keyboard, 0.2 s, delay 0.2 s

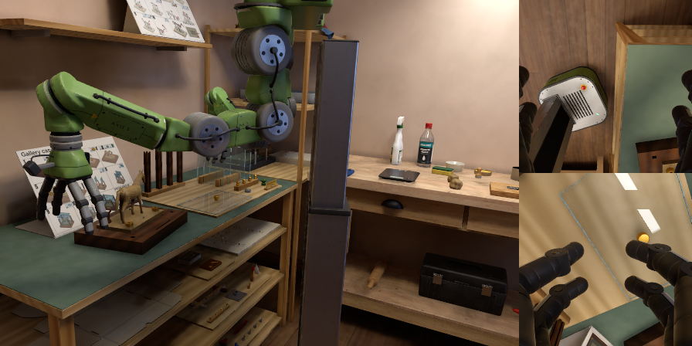R -175 358 1757, -1 100 0, 54 0 -84, 35, tips 18 -26 147, 18 26 147, -18 26 147, -18 -25 147. L -379 310 835, 0 100 0, -88 0 48, 126, tips 18 74 147, 18 -74 147, -18 -74 147, -18 74 147. Base. Camera 1356, 1 23 97, 100 -4 0

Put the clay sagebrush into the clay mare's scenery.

R> d34 f12 w31 e12
